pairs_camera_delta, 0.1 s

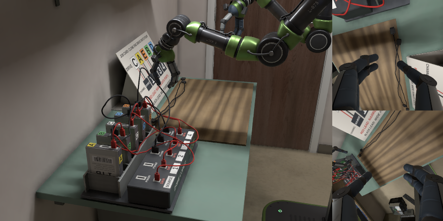R 266 -323 1559, -32 92 22, 71 7 70, 70, tips 0 -44 145, 12 43 146, -12 43 146. L -5 -111 1435, 4 93 37, -84 -17 52, 41, tips 0 30 145, 12 -28 147, -12 -28 147. Base. Camera 690, -2 -90 -43

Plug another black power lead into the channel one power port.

R: position x=+0 y=+0 z=+0 grip=-1 thumb thumb_x=+0 thumb_y=+0 thumb_z=+0 index index_x=+0 index_y=+0 index_z=+0 middle middle_x=+0 middle_y=+0 middle_z=+0 | L: position x=-21 y=+49 z=+31 rotation rx=+0.2 ry=-0.9 rz=+0.1 grip=-1 thumb thumb_x=+0 thumb_y=-1 thumb_z=+0 index index_x=+0 index_y=+0 index_z=+0 middle middle_x=+0 middle_y=+0 middle_z=+0 | base forward=+0 left=+0 turn_left=+0.0
